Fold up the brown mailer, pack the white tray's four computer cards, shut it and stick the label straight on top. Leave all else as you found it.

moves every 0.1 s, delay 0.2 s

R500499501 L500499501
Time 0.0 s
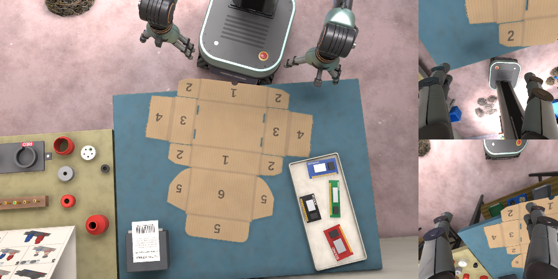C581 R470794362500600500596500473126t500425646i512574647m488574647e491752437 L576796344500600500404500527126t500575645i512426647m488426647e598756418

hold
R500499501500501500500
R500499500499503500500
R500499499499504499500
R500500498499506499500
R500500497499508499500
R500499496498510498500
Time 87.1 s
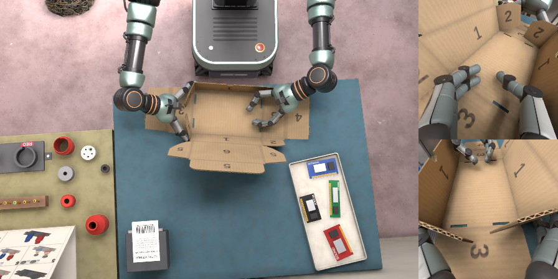C581 R491823317580560494493500400126t500397625i512600630m488584641e456771398 L537821317423554466455490589026t500523646i512479646m488480646e584785416

R499497503t500510507i500493505m500493502 Lm500502500
Rt500513509i500489507m500491503 Lm500501501
R500498502t500510507m500492503
Rt500512508i500488506m500489504 Lm500501501
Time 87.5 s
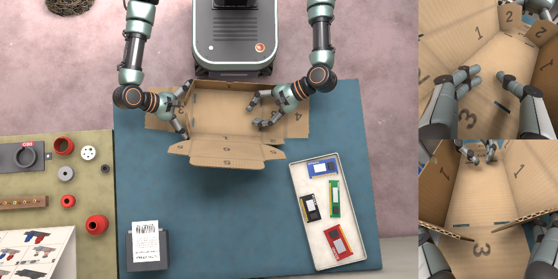C581 R490822318580560494492500400126t500403630i512595633m488578643e455773399 L537821317423554466455490589026t500523646i512479646m488481646e584785416

Rt500512508m500488505 Lm500500501
Rt500512508i500492504m500486506
Rt500512508i500497502m500486506 Lm500499501
Rt500511507i500493504m500487505
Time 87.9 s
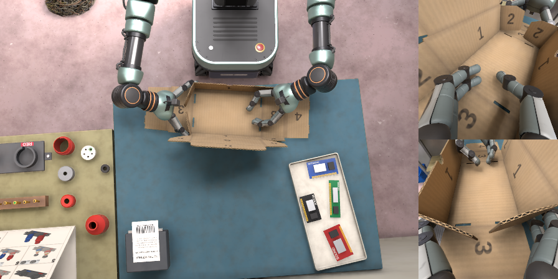C581 R490822319580560494493500400126t500408633i512585639m488574645e455773399 L537821317423554466455490589026t500523646i512479646m488480646e584785416

Ri500493503m500486504
Ri500494503m500486504 Lm500499501
Ri500496502
Rt500514509i500494504m500484504
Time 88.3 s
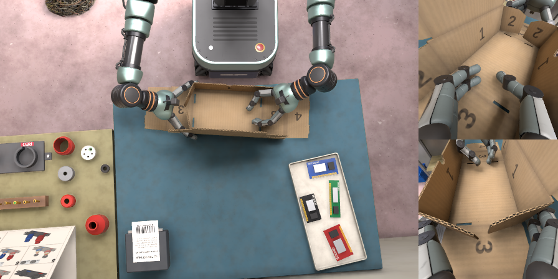C581 R490822319580560494493499400126t500408634i512578642m488572647e455773399 L537821317423554466455490589027t500523646i512479646m488480646e584785416

Rt500512508i500496503m500486504 Lm500498501
R503502499t500511507i500499501m500488503
Rt500509506i500503499m500491503 Lm500498502
Rt500508505i500504498m500495501 Lm500498502
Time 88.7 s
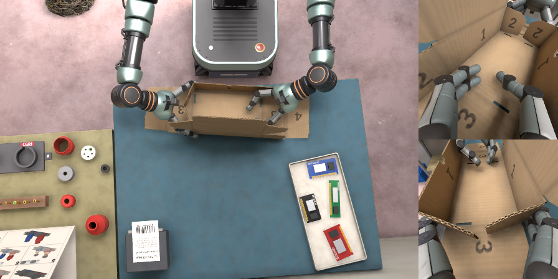C581 R490822319580560494493500400126t500408635i512575645m488571647e455772399 L537821317423554466455490589027t500523646i512479646m488479646e584785416

Ri500505498 L501504503502500500500
Rt500508505i500505498m500496501 L502499502501500500500m500497502
Rt500509505i500501499m500493502 L512494501
Rt500510506i500498501m500490503 L524489499
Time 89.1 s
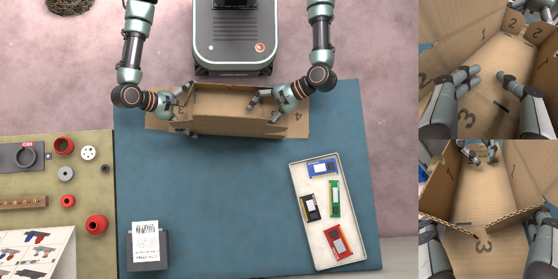C581 R490822318580560495494500400126t500407634i512580643m488572646e455772399 L537821318423554466454490588028t500523646i512479646m488478647e584786417

Rt500510506i500496502m500489504 L536486498500502500500m500500499
Rt500511506i500494502m500486504 L540487499499504499500m500501499
Rt500512507i500494503m500484505 L540490500499509498500
Ri500496502 L535492500498513497500m500501499
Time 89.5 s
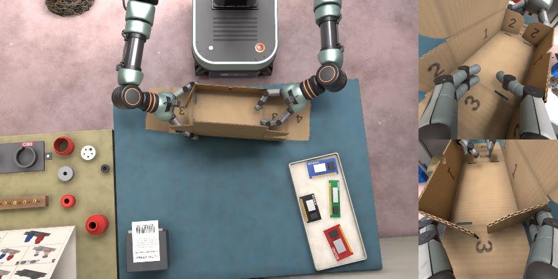C581 R490822318580560494493500400126t500409635i512577644m488572646e455772399 L549817317423555468457490590028t500523646i512479646m488477647e593785415

Ri500499501m500486503 L529493499497516496500
Rt500510506i500501500m500488503 L524495500498518495500
Rt500509506m500491502 L520496500498518495500
Rt500508505i500502499m500492502 L519496500498518495500
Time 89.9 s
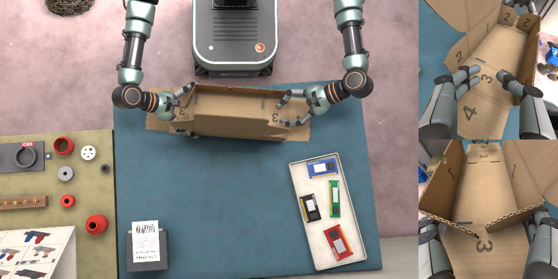C581 R490822318580560494493500400126t500409636i512576645m488572646e455773399 L562814317420558484476495597027t500523646i512479646m488478646e602779406

Rm500493502 L519496501497517495500
Ri500502499m500493502 L518496501498516495500
Rt500507504i500502499m500494502 L511498501499511497500
Ri500502499 L504498501
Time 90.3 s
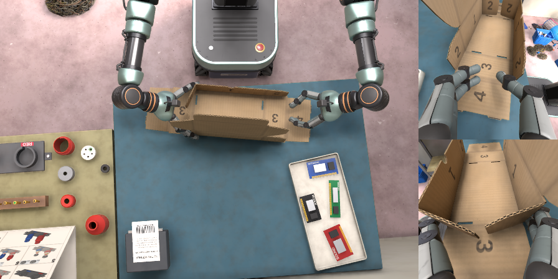C581 R490822318580560494493500400126t500409636i512578644m488573645e455773399 L570813317423563501500499600027t500523646i512479646m488478646e605769396

Rm500494502
hold
Ri500501500 L500499501t500503500i500496500m500496500
Lt500512500i500488500m500488500
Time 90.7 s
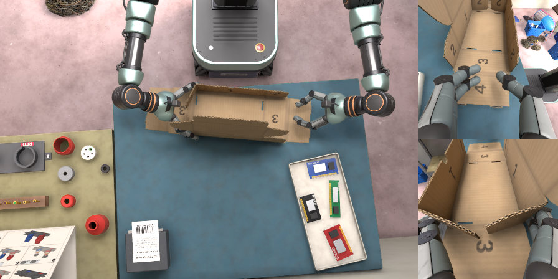C581 R490822318580560494493500400126t500410636i512580643m488574645e455773399 L571813318423564504505499600027t500523646i512479646m488478646e605767394

Lt500520500i500480500m500480500
Lt500525500i500475500m500475500
Lt500527500i500473500m500473500
Lt500527500i500472500m500472500
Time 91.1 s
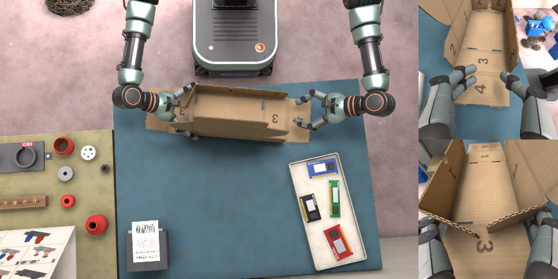C581 R490822318580560494493500400126t500410636i512581643m488574645e455773399 L571813318423564504505499600064t500541646i512461647m488460647e605767394

Lt500524500i500472499m500473499
Lt500527493i500473493m500473493
Lt500525488i500474487m500474487
Lt500527482i500472483m500472483
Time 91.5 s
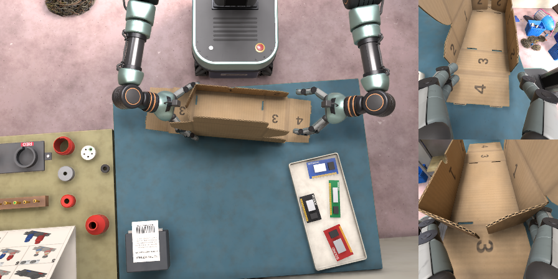C581 R490822318580560494493500400126t500410636i512581643m488574645e455773399 L571813318423564504505499600126t500574645i512426646m488426646e605767394

Lt500520485
Rt500506504m500494502 Lt500513489
Lt500505495
L498503500
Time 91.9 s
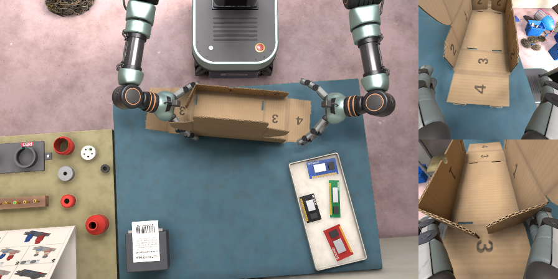C581 R490822318580560494493500400126t500410636i512581643m488574645e455773399 L571813318423564504505499600126t500599629i512400630m488400630e605767394

L492514495499501499500
L485524492499502499500
L479524493499502500500
L478518497
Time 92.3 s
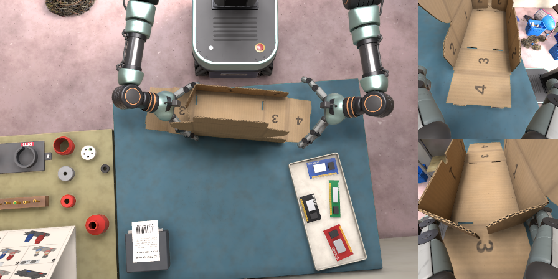C581 R490822318580560494493500400126t500410636i512581643m488574645e455772399 L569817316424564504505500600126t500602626i512398629m488398629e602763390

L478509501
L480502503
L488499503
hold
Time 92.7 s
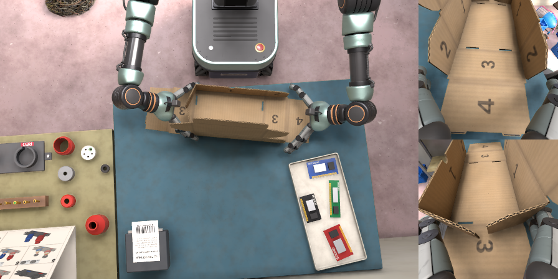C581 R490822318580560494493500400126t500409636i512581643m488574645e455773399 L560824314423564505507500600126t500602626i512398629m488398629e597759386

hold
L500498502
hold
Lt500495504i500505503m500506503
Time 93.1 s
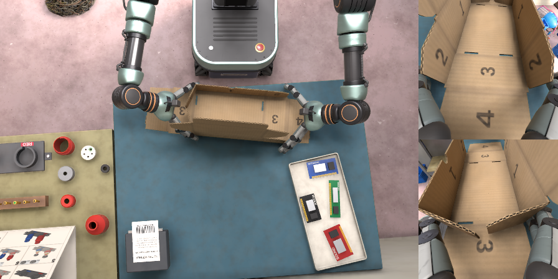C581 R490822318580560494493500400126t500410636i512581643m488574645e455773399 L558824314424564505507500600126t500602626i512398629m488398629e597760387

L500497502t500488510i500513508m500513508
L501497502t500488510m500513508
L502496502t500488509i500511507m500512508
L502496502t500488508i500496497m500512508
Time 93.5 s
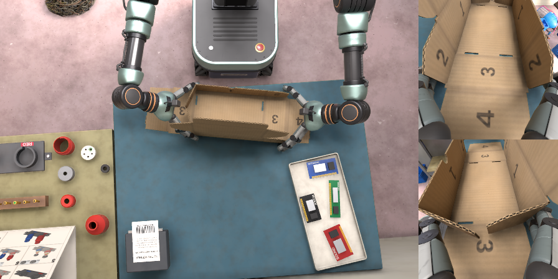C581 R490822318580560494493500400126t500410636i512581643m488574645e455773399 L558823314424564505507500600126t500592635i512409636m488410636e597760387

L502496502t500489508m500512508
L502496502t500490507m500511507
L502496502t500504497m500512504
L501496502t500496502i500505503m500504502
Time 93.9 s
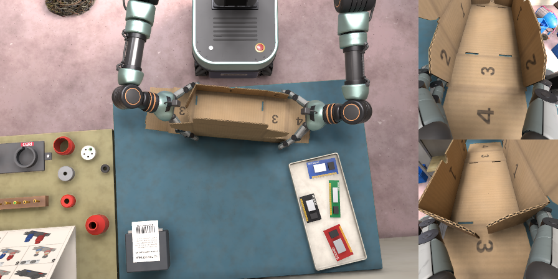C581 R490822318580560494493500400126t500410636i512581643m488574645e455773399 L559822314424564505507500600126t500580643i512405633m488423645e598761388

L500496501t500482506i500514508m500512504
L500496502t500466509i500523511m500521505
L500496502t500468507i500522510m500526505
L500496502t500475504i500521508m500527505
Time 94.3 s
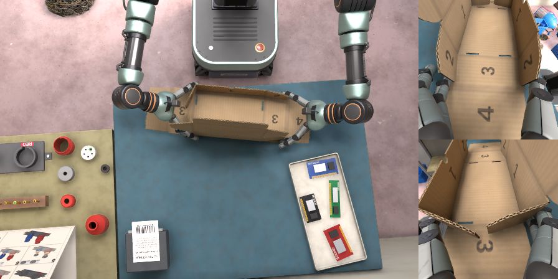C581 R490822318580560494493500400126t500410636i512581643m488574645e455773399 L559821314424564505507500600123t500566648i512417640m488434649e598761388

Lt500478500i500522507m500526500
L500496501t500480497i500521506m500523497
L499496502t500485496i500516505m500515496
L498496502t500489494i500516501m500515493
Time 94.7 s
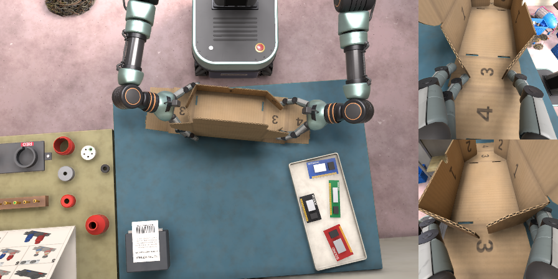C581 R490822318580560494493500400126t500410636i512581643m488574645e455773399 L559820314424564505507500600067t500537650i512443649m488463651e598762388

L497496502t500491494i500512498m500506496
L497496502t500486493i500520493m500513495
L496497502t500491497i500512495m500506499
L496497502t500497500i500505497
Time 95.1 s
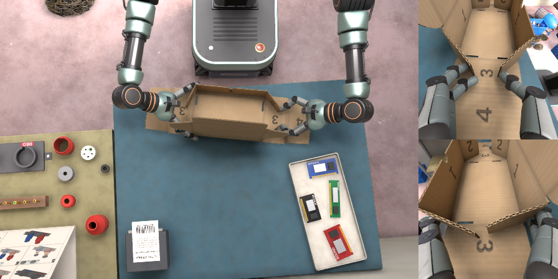C581 R490822318580560494492500400126t500410636i512581643m488574645e455773399 L558819314424564505507500600039t500524644i512460649m488476645e597763389

L495497502i500501500m500501502
L495498503t500503502i500499501m500499502
Li500499500
L498498502t500502501i500499500
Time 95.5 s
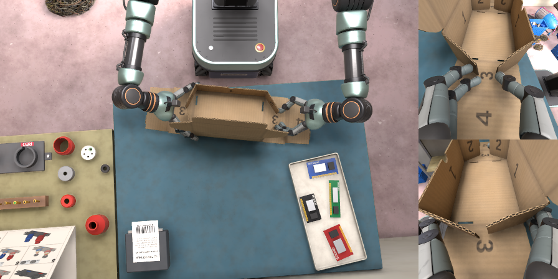C581 R490822318580560494493500400126t500410636i512581643m488574645e455773399 L557819315424564505506500600031t500521644i512465646m488480646e597764390

L499498501t500502501i500499500m500499500
Li500499500
Lt500502500m500499500
L497498502t500500501i500501500m500501500
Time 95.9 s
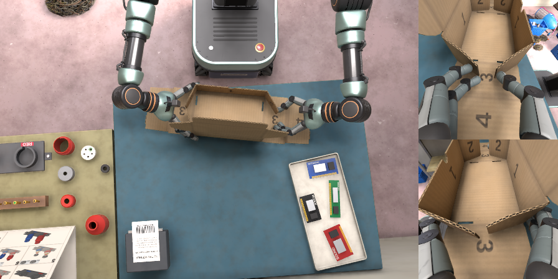C581 R490822318580560494493500400126t500410637i512581643m488574645e455773399 L557819315424564505507500600035t500523645i512464646m488479646e596764390

L490498502i500501500m500501500
L483497503
L479496503t500505501i500494501m500495501
L479496504t500534500i500480500m500464500
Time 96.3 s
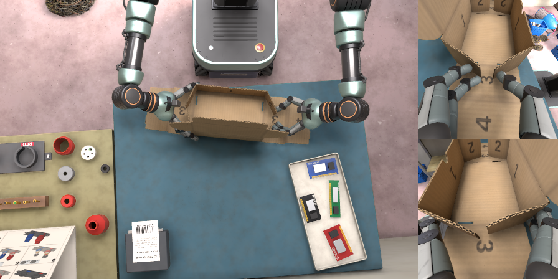C581 R490822318580560494493500400126t500410637i512581643m488574645e455773399 L552818315424564505507500600034t500523646i512464646m488479646e595764390

L478497504m500465500
L479498503
L478499503
L478500503500500500500
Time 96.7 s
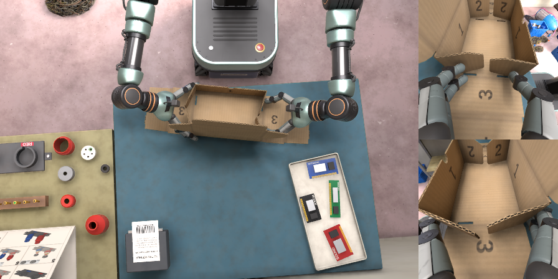C581 R490822318580560494493500400126t500409636i512582642m488575645e455773399 L544817315424565505507500600090t500553646i512447647m488446647e590766391

L477500504i500497500
L480500503
L488500502
hold
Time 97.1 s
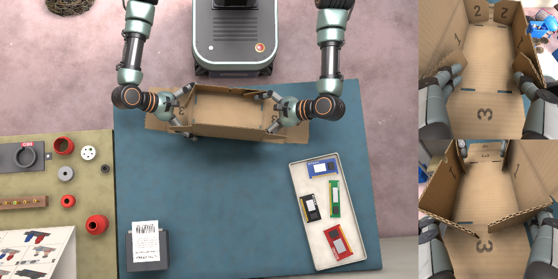C581 R490822318580560494493500400126t500409636i512583642m488575645e455773399 L536818316424564505507500600094t500556646i512446647m488444646e585766392

L500499502
L503499502
L513498501
L525497499
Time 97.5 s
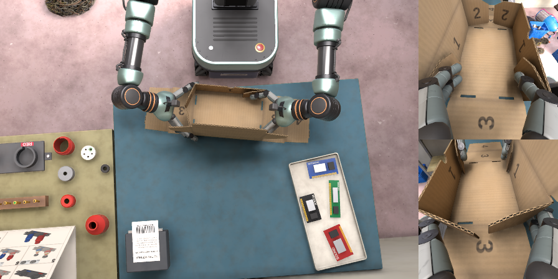C581 R490822318580560495493500400126t500409636i512583642m488575645e455772399 L536818316424564505507500600094t500556646i512445647m488444646e585766392

L532496498
L533495499
L533494499
L532493499
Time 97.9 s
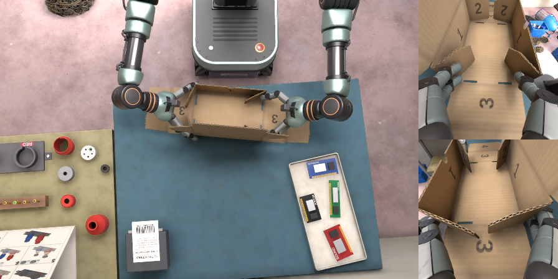C581 R490822318580560494493500400126t500409636i512583642m488574645e455773399 L549816315424564505507500600095t500557646i512445647m488444646e591766391

L519495500t500501500i500499500m500499500
L508498501
Li500499500
L500499501
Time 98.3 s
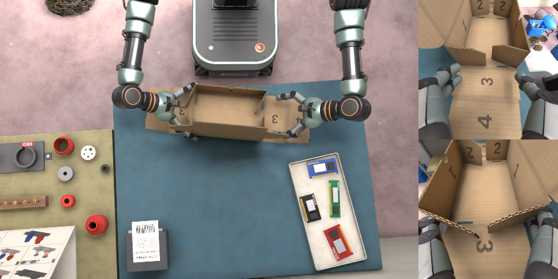C581 R490822318580560494493500400126t500409636i512582642m488575645e455773399 L555815315424564505507500600096t500557646i512444647m488444647e596765391

hold
hold
Rt500505503m500495502 L515493500496504499500t500497500i500502500m500503500
Rt500502501i500499500m500498501 L530487498491508498500t500489500i500511500m500511500
Rt500499500i500501500m500501500 L540483496489510497500t500488500i500512500m500512500
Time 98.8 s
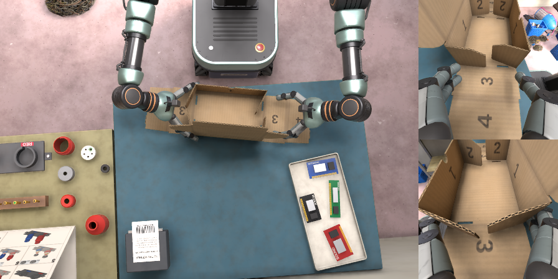C581 R490822318580560494493500400126t500409636i512582642m488575645e455773399 L557815315424565505509502600096t500557646i512444647m488444647e597765391

R500500502t500498499i500502499m500502500 L536485497490510497500i500512500m500512500
R494499504500500501500t500497498i500504498m500503500 L523489499493507498500t500495500i500512500m500512500
R487496505t500497497i500504497m500503499 L509495501t500496500i500512500m500512500
R483494506499500501500t500493492i500509492m500514491 Lt500495500i500512500m500512500
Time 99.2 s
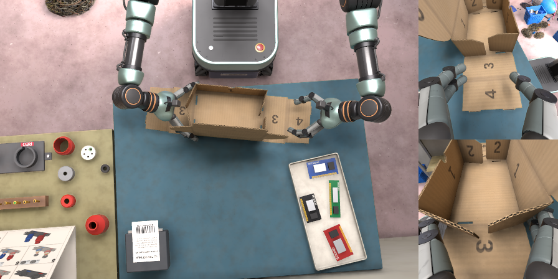C581 R490822318580560494493500400126t500407635i512585641m488578644e455773400 L571809313427568506522515596071t500546646i512458647m488458647e603761389

R483494506499500501500t500492492i500512491m500519487 Lt500493500i500512500m500512500
R490496505500500501500t500497496i500509493m500516489 Lt500489500i500512500m500512500
Rt500502501i500504497 Lt500488500i500505500m500505500
Rm500503498 Lt500488500i500505500m500505500
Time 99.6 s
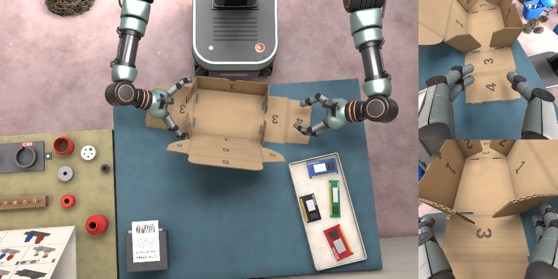C581 R483820320579561494492500400126t500400627i512595633m488594634e451773402 L571809313428569506522515596049t500538646i512472647m488472647e604761389

R500499501t500502502 Lt500498500i500502500m500501500
Lt500492498i500510498m500509498
Lt500495500i500502500m500502500
R500496502t500507505i500492505m500492505 L500499502498502500500t500490497i500506498m500506498
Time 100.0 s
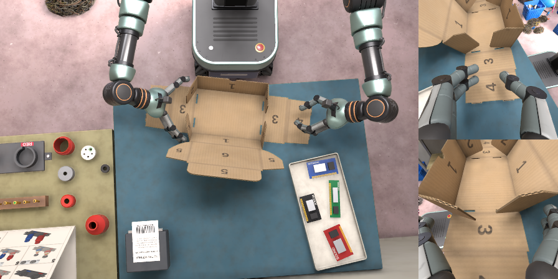C581 R483820320579561494493500400126t500403630i512595633m488597632e451773402 L572809313427569506522515596034t500529646i512478646m488477646e604761389

R498490502t500512509i500488508m500487508 L503499501494506500500t500499501i500498501m500498501
R497486503t500511509i500488508m500488508 L505499501491510500500t500500501
R497485504t500510507i500488508m500489507 L507500501489511500500i500497501
R497485505t500510507i500489507m500489507 L506500501489511500500
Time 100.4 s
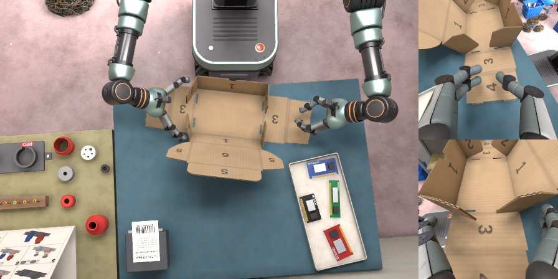C581 R483817320579561494492500400126t500412637i512585640m488587639e450774402 L572809313428569507529522593026t500523645i512480646m488479646e604760388

R497484504t500511506i500489505m500489506 L506499501489511500500
R497484504t500510505i500488503m500489504 L505499501489512500500
R497485504t500509502i500489501m500489502 L506500502489512500500
R496485504t500507501i500487500m500487501 L506500502489512499500
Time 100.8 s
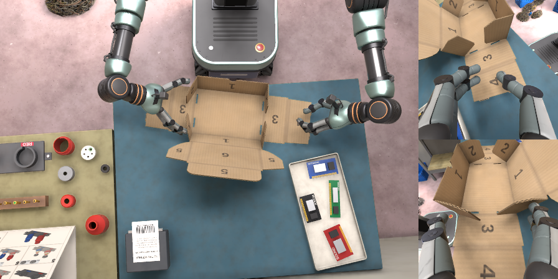C581 R481811321579562494492500400126t500424645i512572646m488574646e448774404 L575810313429570507544536583028t500523646i512478647m488478647e605758387

R497484505t500505500i500488500m500488500 L506499501489511499500
R498484505499500501500t500507500i500488500m500488500 L506499501489511500500
R498484505t500510500i500488500m500489500 L506499501489511500500
R499485505498499501500t500510500i500488500m500488500 L506499501489512500500
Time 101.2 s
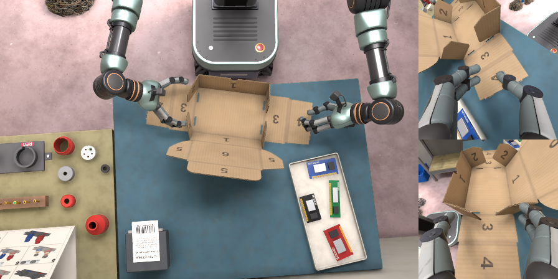C581 R480806323578562494492500400108t500433646i512557647m488558647e446775406 L577810312431572508557547568028t500523646i512478647m488478647e605757386

R500487506497498502500t500509500i500488500m500488500 L506500501489511500500
R502489507496498502500t500508500i500488500m500488500 L506500502489511500500
R503491507496498502500t500509500i500488500m500488500 L506500502489511499500
R503494506496498502500t500509500i500488500m500488500 L506499502489512499500
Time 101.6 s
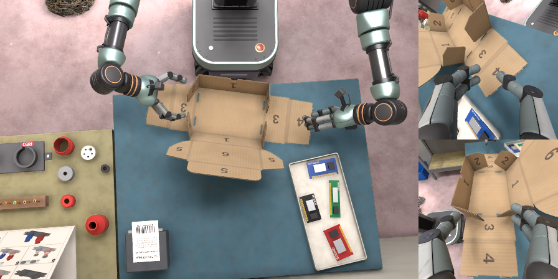C581 R480801325577564493494495400082t500445646i512542647m488544647e444775408 L580810312432573508566556550028t500523646i512478647m488478647e606756386

R503496505496497503500t500510500i500488500m500488500 L506499502489512500500
R504498505496497503500t500510500i500488500m500488500 L505500502489512500500
R505498505496498503500t500510500i500494500m500488500 L505500501489511500500
R505499505496498503500t500511500i500495500m500495500 L505500501489511500500
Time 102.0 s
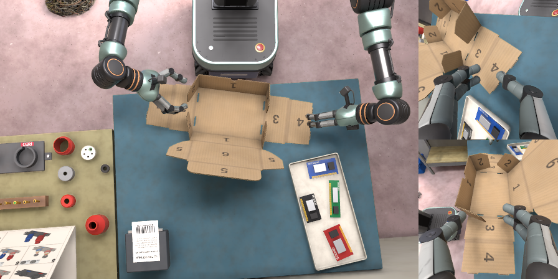C581 R481799327575566492498490401056t500456646i512528647m488530647e445777409 L582811312434575507573562528028t500523646i512478647m488478647e607756386

R505498505496498502500t500512500i500496500m500495500 L506499502489511500500
R505499505497498502500t500512500 L506499502489511499500
R505499505496498503500t500504499m500497499 L506500502489512499500
R504498504t500512496i500490497m500490497 L505500501491510500500
